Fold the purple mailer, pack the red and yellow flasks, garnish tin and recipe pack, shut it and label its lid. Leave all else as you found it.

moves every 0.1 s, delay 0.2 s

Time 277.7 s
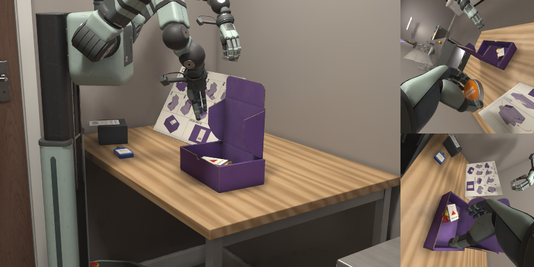C514 R500577617517599501497500600071t513498604i518581606m504581605r489581602e475474615 L526546719507600506471496596050t513493604i517431605m503430605r489437602e466482785

hold
hold
B499496503
B497489509
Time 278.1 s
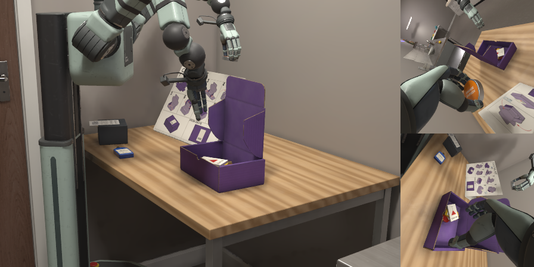C514 R500577617517599500497500600071t513498604i518581606m504581605r489581602e474474615 L526546719507600506471496596050t513493604i517431605m503430605r489437602e466482785

L499499498 B495480516
B493471523
B492462529
B490455535
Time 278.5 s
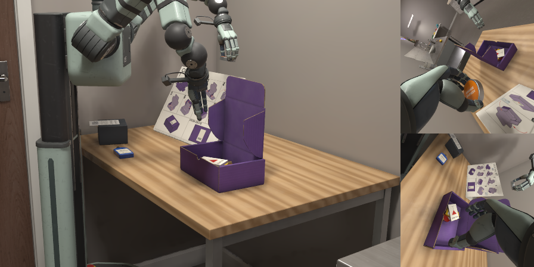C514 R501577614517599501493500600071t513498604i518581606m504581605r489581602e475474610 L523546717507600506467496594050t513493604i517431605m503430605r489437602e459482779

B489449540
B488444544
B488440547
B487437549
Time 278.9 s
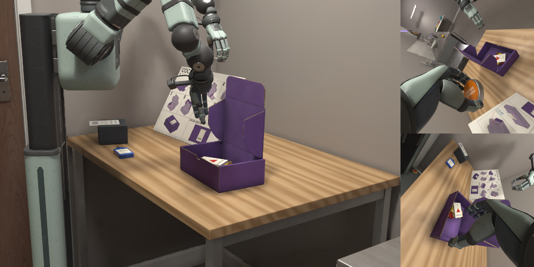C514 R503577603517599503481500598071t513498604i518581606m504581605r489581602e478474596 L512546708506600507456496590050t513493604i517431605m503430605r489437602e442482763

Lt500483499i500511499 B487435551
B487434552
B487437550
B487438548
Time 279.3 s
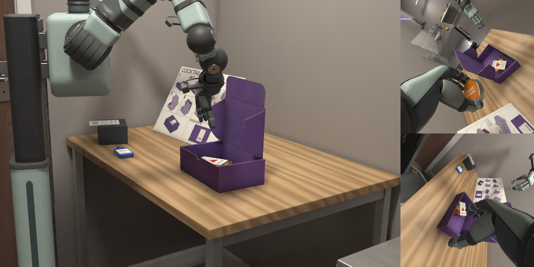C514 R508577590516599506466500594071t513498604i518581606m504581605r489581602e484474580 L501546695505600508442496582050t512493605i517431605m503430605r489437602e423482739

B488443544
B489448541
B490454537
B491461531
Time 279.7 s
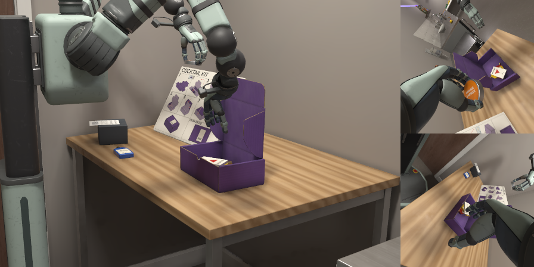C514 R515577577515599508452500588071t513498604i518581606m504581605r489581602e492474566 L492546680503600509430496572050t512493605i517431605m503430605r489437602e409482714

B493469524
B495477518
B497486511
hold
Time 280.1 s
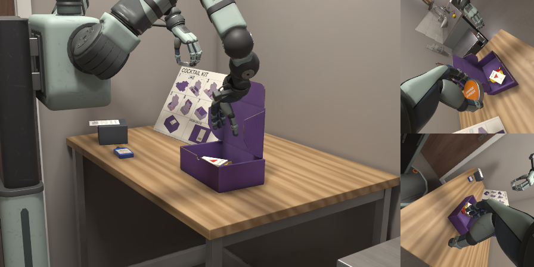C514 R518577573514599510446500584071t513498604i518581606m504581605r489581602e497474559 L488546674503600509426496567050t512493605i517431605m503430605r489437602e403482700

hold
hold
hold
hold
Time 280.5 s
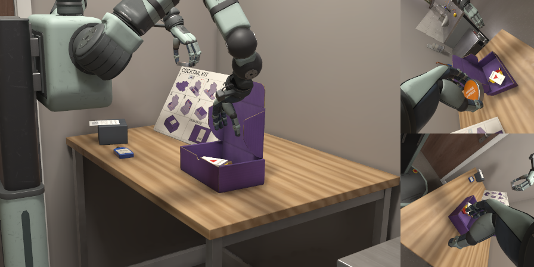C514 R518577573514599509446500584071t513498604i518581606m504581605r489581602e498474558 L488546674503600509425496567050t512493605i517431605m503430605r489437602e402482699

hold
hold
hold
hold
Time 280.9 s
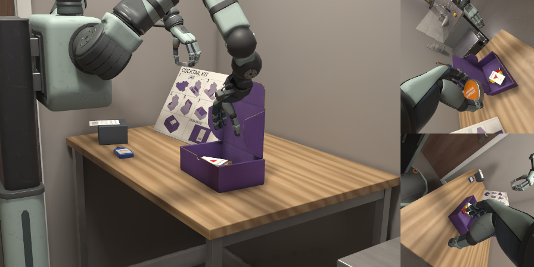C514 R518577573514599509446500584071t513498604i518581606m504581605r489581602e498474558 L488546673503600509426496567050t512493605i517431605m503430605r489437602e402482699

L505518488500498500500
L511536475500495501500
L511542469500493501500
L509541467500492501500
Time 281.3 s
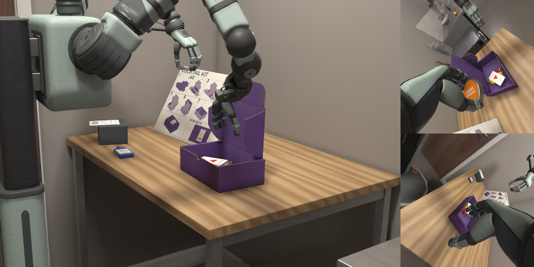C514 R518577573515599509446500584071t513498604i518581606m504581605r489581602e498474558 L490554669502600509423495564050t512493605i517431605m503430605r489437602e408483699

L508541469500491500500
L509543471500491500500
L513544476500491500500
L518544482500491499500e542525492
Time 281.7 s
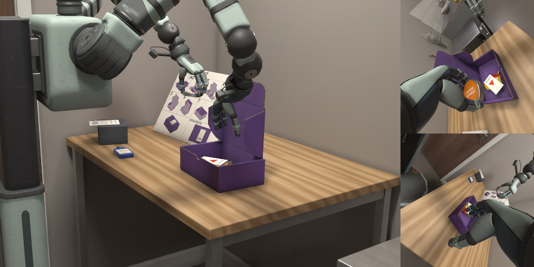C514 R518577573514599509446500584071t513498604i518581606m504581605r489581602e498474558 L495573656499600510415494553050t512493605i517431605m503430605r490437602e424487696

L522544487500490499500
L524544491500491499500
L523545494500493498500
L519543497500494498500
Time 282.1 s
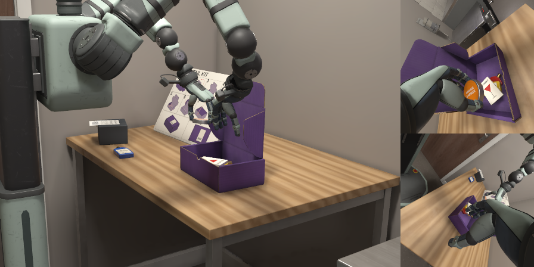C514 R519577573514599509446500584071t513498604i518581606m504581605r489581602e497474558 L505593649498600510409494541050t512493605i517431605m503430605r490437602e442498690

L511526499
hold
L498499501
hold
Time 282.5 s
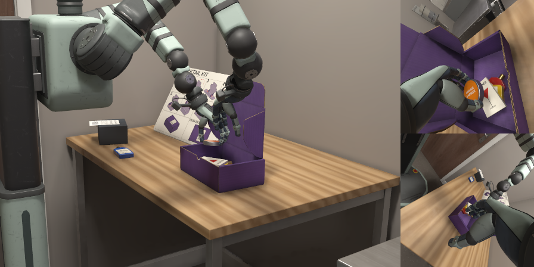C514 R519577573514599509446500584071t513498604i518581606m504581605r489581602e497474558 L511605648499600509407496536050t512493605i517431605m503430605r490437602e450507687

hold
hold
L500499501
hold
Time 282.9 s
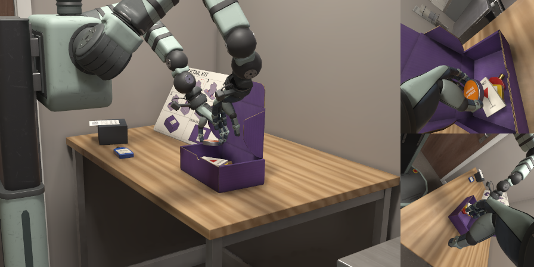C514 R518577573514599509446500584071t513498604i518581606m504581605r489581602e497474558 L510605648499600509407496536050t512493605i517431605m503430605r490437602e450507688

L499499501
hold
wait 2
L500514501
L500528503
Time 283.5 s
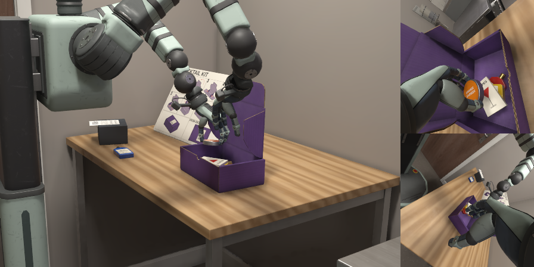C514 R518577573514599509446500584071t513498604i518581606m504581605r489581602e497474558 L511605649499600509407496536050t512493605i517431605m503430605r490437602e449507688

L499529502e507524499
L499521501e504519500
L498514500e504515499
L498509499e503511499
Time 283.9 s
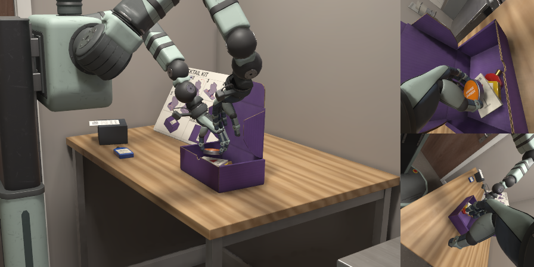C514 R519577573514599509446500584071t513498604i518581606m504581605r489581602e497474558 L511615650499600509407496536050t512493605i517431605m503430605r490437602e452516687

L499504500
hold
hold
hold
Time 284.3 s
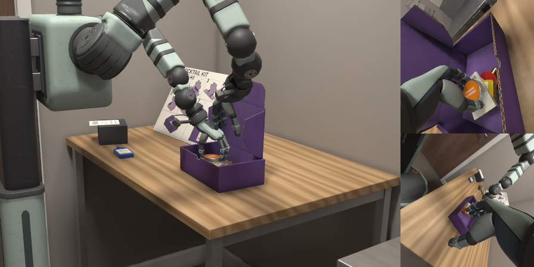C514 R518577572514598509446500584071t513498604i518581606m504581605r489581602e498474558 L511618649500600510407497536050t512494605i518432605m503430605r489437602e452518687

hold
hold
L498502500500500501500
L498500500t501488499i499507499m501504499
L497494501t500497500i500502500m500501500
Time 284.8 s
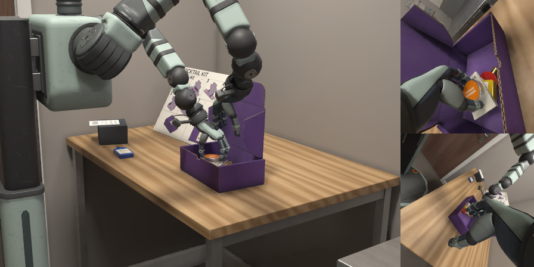C514 R518577573514599509446500584071t513498604i518581606m504581605r489581602e498474558 L511618649500600510407496536050t512494605i518432605m503430605r489438602e452518687

L496484501t500501500i500499500m500499500r500499500
L495468498
L490456494i500499500m500499500r500498500
L479457485t500501500i500499500m500499500r500498500
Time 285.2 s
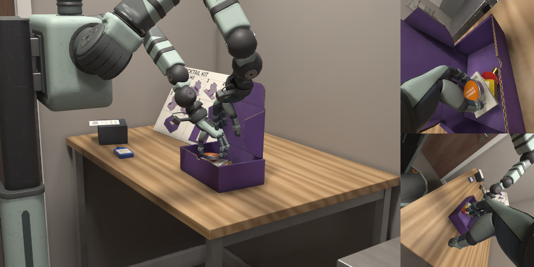C514 R519577573514599509446500584071t513498604i518581606m504581605r489581602e498474558 L510613650499600510407496536053t512495605i518431605m503429605r489437602e451512688

L472466480t500503500i500497500m500497500r500496500e489474500
L481482487t500507500i500491500m500493500r500491500
L493495496t500509500i500489500m500490500r500485500
Lt500509499i500489500m500489500r500482500
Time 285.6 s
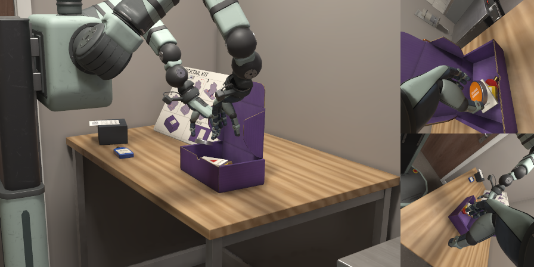C514 R518577572514599509446500584071t513498604i518581606m504581605r489581602e498474558 L502597643500600510407496536057t512497605i518428605m503427605r489434602e446500688

Li500493500
Lt500502500
Li500499500
L499502499499504500500t501496501i500504500m500504500r500503500
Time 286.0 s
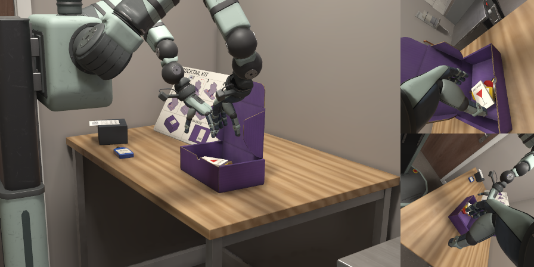C514 R519577573514599509446500584071t513498604i518581606m504581605r489581602e498474558 L501597643499600510407496536080t512507604i518415605m503415605r489415602e446500688

L500506499496511502500t501488502i500505501m500503500
L500509500494515503500t500499500i500499500m500501500r500501500
L499511500494517502500t500500499i500500499m500501500r500501500
L499511499495517502500t500487501i500509501m500505500
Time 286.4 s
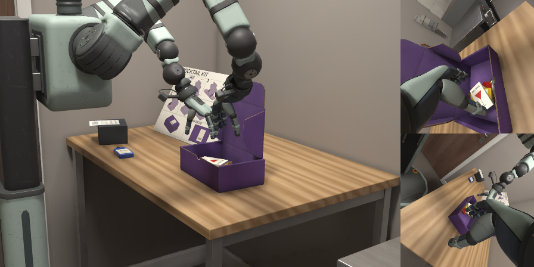C514 R518577572514599509446500584071t513498604i518581606m504581605r489581602e498474558 L501598643498600506411495546070t513501605i518418606m503417605r489417602e445503691

L499510498494517503500t500501500i500499500m500501500
L499510498494517503500t500501500i500499500m500501500
L499510499494517502500t500507499i500497499m500498500
L499512498495515502500i500500499
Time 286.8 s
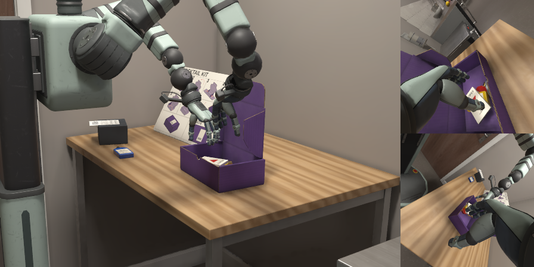C514 R518577573514599509446500584071t513498604i518581606m504581605r489581602e498474558 L501603642494600498427497568066t513498606i518419606m503420605r489417602e445509692

L498514498496511502500
L497516498498507501500
L497518499499503500500
L497515499
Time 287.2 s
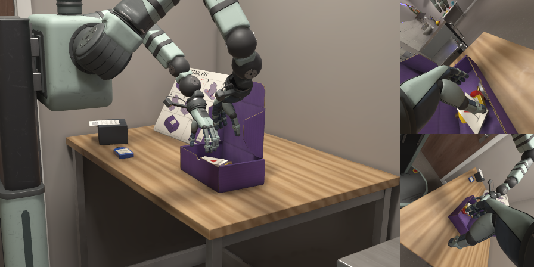C514 R519577573514599509446500584071t513498604i518581606m504581605r489581602e498474558 L501609641490599493442500581071t513502605i518419605m503418605r489417602e448515691

L497508499500500500500
hold
L499499500
hold
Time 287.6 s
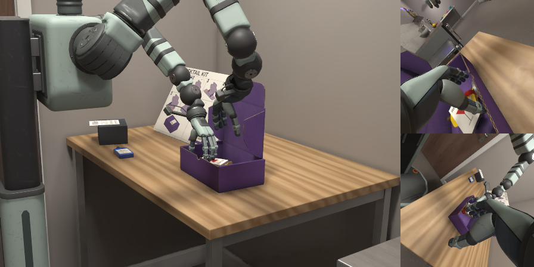C514 R518577573514599509446500584071t513498604i518581606m504581605r489581602e498474558 L500615641489599493443500582072t513503605i518418605m503418605r489417602e449518691

L499501498500501500500
L499506495500503500500e504509497
L499509495500504501500
L499509496
L499509498
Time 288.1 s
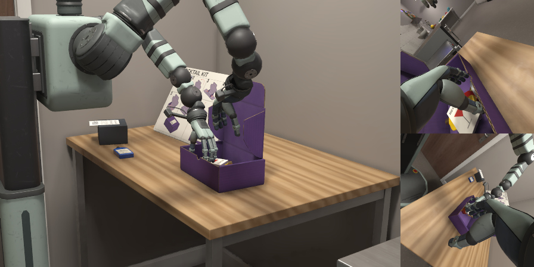C514 R518577573514599509446500584071t513498604i518581606m504581605r489581602e497474558 L500617639488599493446500584072t513503605i518418605m503418605r489417602e451520690

L499510499
L498508500
hold
hold
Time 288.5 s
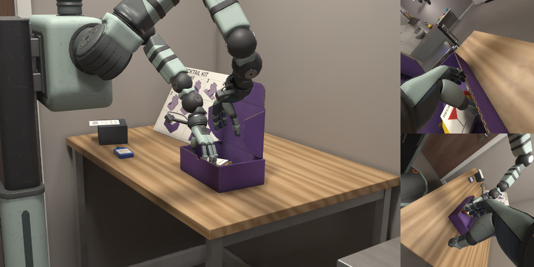C514 R518577573514599509446500584071t513498604i518581606m504581605r489581602e497474558 L500621639488599493447500585072t512503605i518418605m503418605r489417602e452523688

Lt500501499
hold
hold
Lt500499500i500502500m500501500r500502500
L498500499t500495500i500505500m500505500r500505500
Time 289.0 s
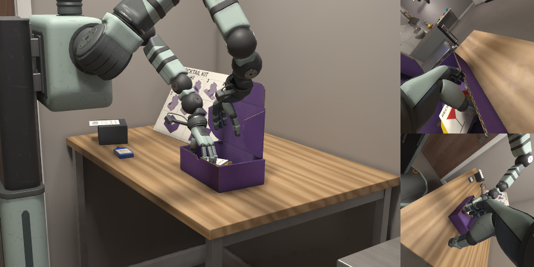C514 R518577573514599509446500584071t513498604i518581606m504581605r489581602e497474558 L500621639488599493447500585072t512503604i518418605m503418605r489418602e452523689

Lt500493500i500505500r500506500
Li500505500m500505500r500506500
L499500500t501494500i500505500m500505500r500505500
Lt501494500i500505500m500505500r500505500
Lt501494500i500505500m500505500r500505500
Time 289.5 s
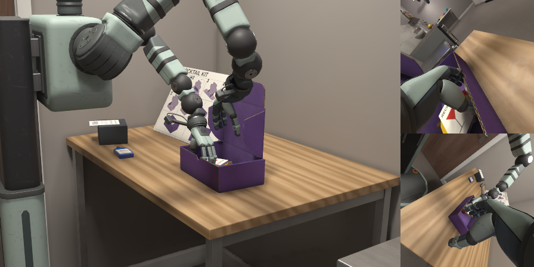C514 R519577573514599509446500584071t513498604i518581606m504581605r489581602e497474558 L500621638488599493447500585060t512497604i518424605m503424605r489425602e452523689

Lt500494500i500505500m500505500r500505500
Lt500495500i500505500m500505500r500505500
Lt500500501i500499500m500505500r500505500
Li500499500m500505500r500505500
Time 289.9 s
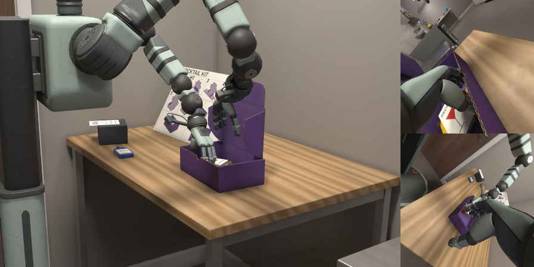C514 R518577573514599509446500584071t513498604i518581606m504581605r489581602e497474558 L500621639488599493447500585049t512492604i518429605m503430605r489431602e452524689

Lm500505500r500505500
Lt500501500m500505500r500505500
Lt501502500m500505500r500505500
Lm500505500r500505500
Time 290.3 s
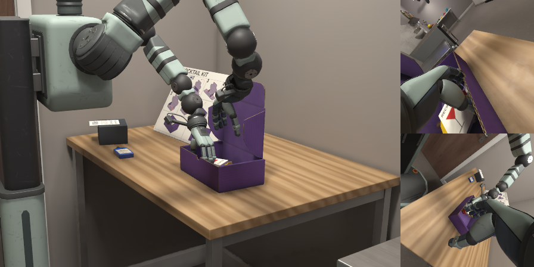C514 R518577573514599509446500584071t513498604i518581606m504581605r489581602e497474558 L500621639488599493447500585048t512493605i518428605m503437605r489437602e452524689

Lm500505500r500505500
Lt500502500m500505500r500505500
L498499499m500506500r500505500
Lm500506500r500505500
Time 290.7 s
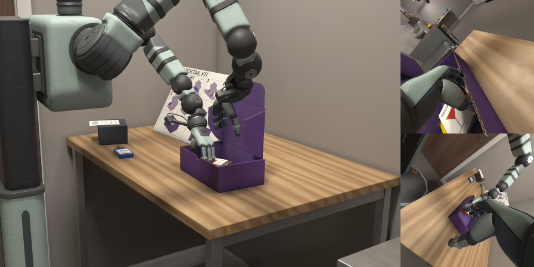C514 R519577573514599509446500584071t513498604i518581606m504581605r489581602e497474558 L500621639488599493447500585046t512494605i518428605m503443605r490443602e452524689

Lm500506500r500505500
Lt500502500m500506500r500505500
Lm500506500r500505500
Lt500499500m500497500r501497500
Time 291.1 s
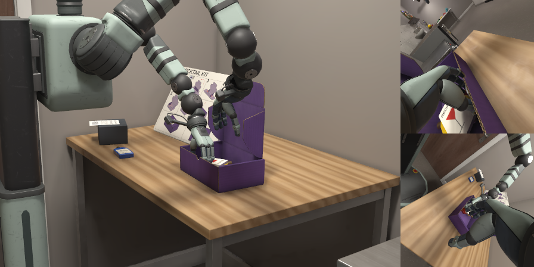C514 R519577573514599509446500584071t513498604i518581606m504581605r489581602e497474558 L500621638488599493447500585044t512495605i518428605m503450606r489449602e452523689

Lt500499500m501497500r501497500
hold
Lm501497500r500496500
Lm500497500
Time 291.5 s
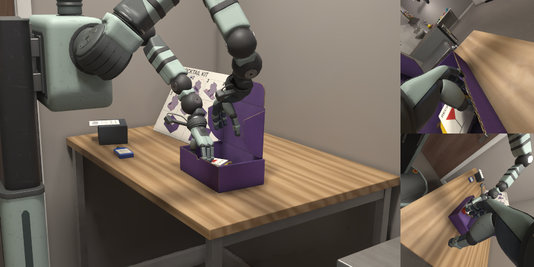C514 R519577573514599509446500584071t513498604i518581606m504581605r489581602e497474558 L500621638488599493447500585044t512495605i518428605m504450606r490449602e452523689

Lm499497500r500496500
Lm499497499r500496500
Lm499497499r500495500
Lm500496500r500495500
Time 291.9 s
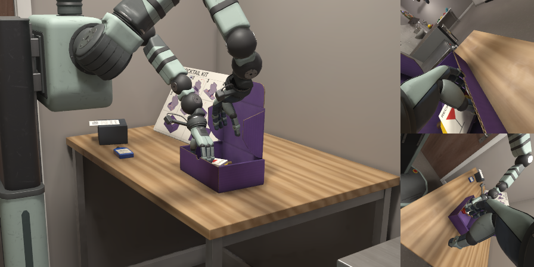C514 R518577573514599509446500584071t513498604i518581606m504581605r489581602e497474558 L500621638488599493447500585045t512495605i518428605m503447606r490445602e452523689

Lm500495501r500495501
Lm500495501r500495501
Lm500495501r500495500
Lm500495500
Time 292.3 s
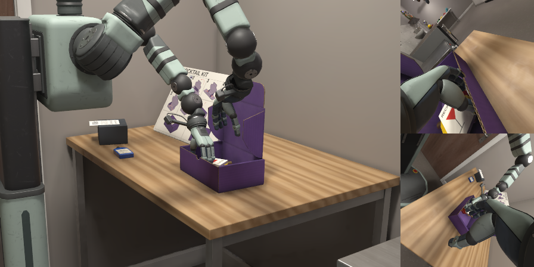C514 R518577573514599509446500584071t513498604i518581606m504581605r489581602e497474558 L500621638488599493447500585048t512495605i518428605m503441606r490438603e452523689

L501499497m500496500r500496500
L504497493m500496500r499495500
L507496488m500495500
L510496483m500495500r500496499
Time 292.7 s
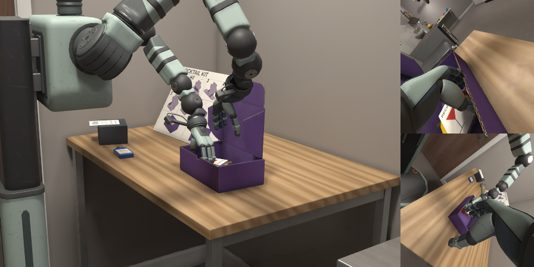C514 R518577573514599509446500584071t513498604i518581606m504581605r489581602e497474558 L500621637488599493447500585051t512495605i518428605m503436606r490433603e453523688

L511498480
L511500482m500498500r500499500
L511501484
L511500485499500499500
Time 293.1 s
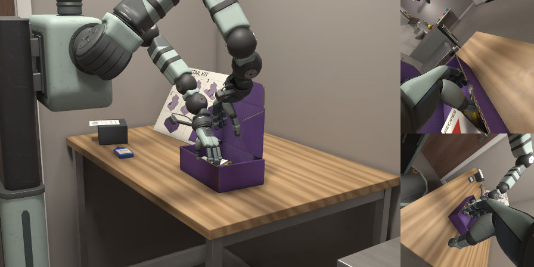C514 R519577573514599509446500584071t513498604i518581606m504581605r489581602e497474558 L505620630488599493447499585053t512495605i518428605m503431606r490429602e457524682

L507500489m500499499
L502500495
L500499499500500500500
hold
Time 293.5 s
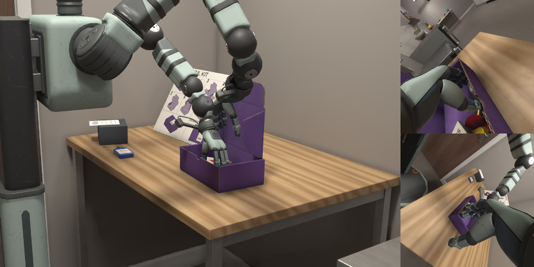C514 R519577573514599509446500584071t513498604i518581606m504581605r489581602e497474558 L509621624488599492447500585054t512495605i518428605m503430605r490429602e460526678

hold
hold
L496501500500502500500
L493502499500504500500
L494502499
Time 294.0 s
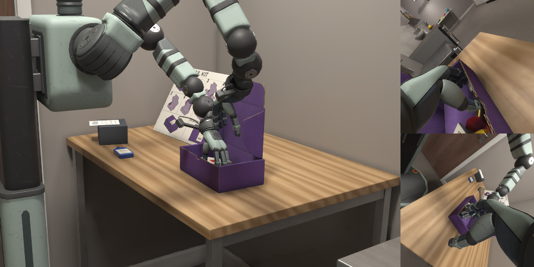C514 R519577573514599509446500584071t513498604i518581606m504581605r489581602e497474558 L509621624488599492447500585054t512495605i518428605m503429605r490429602e460526678

hold
hold
hold
Lt502491500i500499500
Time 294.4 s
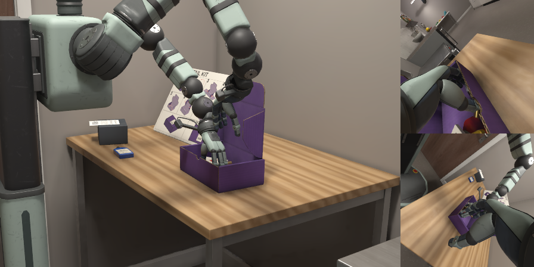C514 R519577573514599509446500584071t513498604i518581606m504581605r489581602e497474558 L508622624488599493450500586054t512495605i518428605m503429605r490429602e460526678

Lt502487500i500503500
Lt502487500i501505500
L499499500t501488500i502505501
Lt501488499
Lt500488499
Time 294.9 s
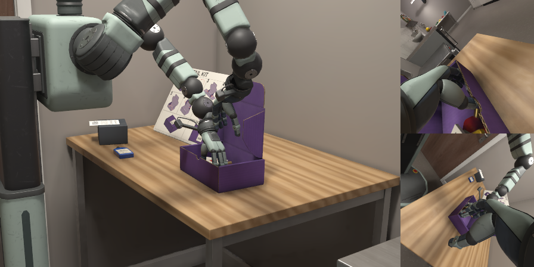C514 R519577573514599509446500584071t513498604i518581606m504581605r489581602e497474558 L508622624488599493450500586048t513488605i518427605m503429605r490429602e460526678

Lt500488499i500506500
hold
hold
hold
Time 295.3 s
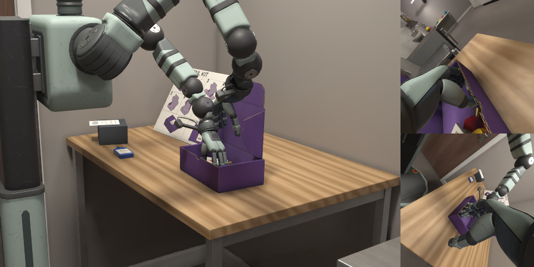C514 R519577573514599509446500584071t513498604i518581606m504581605r489581602e497474558 L508621624488599493450500586046t513485606i520424606m503429605r490429602e460526678

L502499502
L505499505500500499500
L507500506501500498500
L508502506501500498500
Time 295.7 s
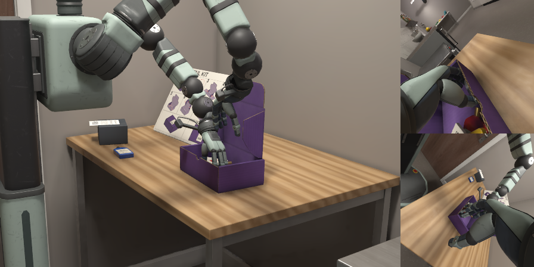C514 R518577573514599509446500584071t513498604i518581606m504581605r489581602e497474558 L509621625488599493450500586045t512484606i520423606m503429605r490429602e460526678

L508503506502500498500
L508505506502500498500
L507507506502500498500
L506508506502500497500
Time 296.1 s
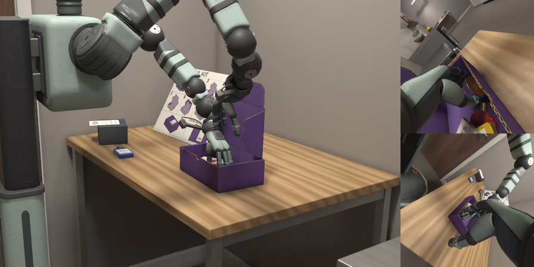C514 R518577572514599509446500584071t513498604i518581606m504581605r489581602e497474558 L513622627491599495450500587045t512484606i520422605m503429605r490429602e461527676

L506509505501500497500
L505507504501500498500t501494499i500505500
L501504502t501497500
Lt500497499i500502500
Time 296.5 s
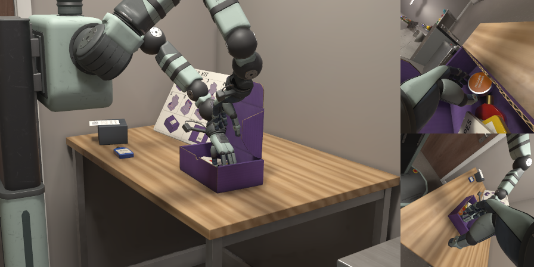C514 R519577573514599509446500584071t513498604i518581606m504581605r489581602e497474558 L517625629494600497450500587036t513477605i519429606m503429605r490429602e461530675

L499500501500500499500t500498500i500503500
Li501503500
hold
L498498500t500502499i498499499m500502500r500502500
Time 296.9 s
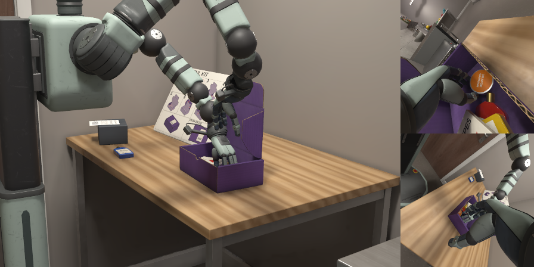C514 R519577572514599509446500584071t513498604i518581606m504581605r489581602e497474558 L517626630495600497450500587032t513475605i520431606m503429605r490429602e461531675

L496495497502499498500m500505500r500505500e498499504
L494492494503499495500t500501500i498499500m500508500r500508500e498494505
L491494493m500510500r500510500
L489497494m500511500r500511500
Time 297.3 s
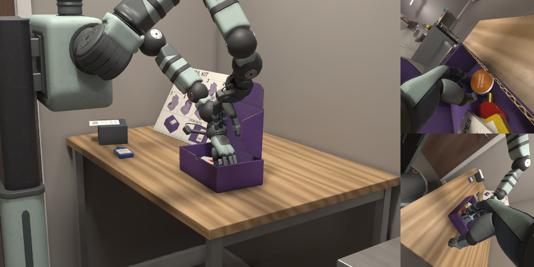C514 R519577573514599509446500584071t513498604i518581606m504581605r489581602e498474558 L516625629498600499449500586032t513476604i518430605m503433605r490432602e461529676

L488500494t500494498i500506500m501500500r500502500
L489500494t502476490i499517497m501503498r500499500
Lt500501500i500501500m500503500r500503500
L497499499i500499501
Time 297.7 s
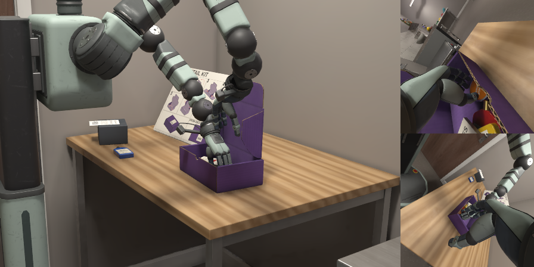C514 R519577573514599509446500584071t513498604i518581606m504581605r489581602e498474558 L512624626500600500449500586016t513467602i518437605m504441605r489440602e460527678

L498502500i500499501
L499505500i500505500m500501500
L499505500i500506500m500501500
L499505500i500506500
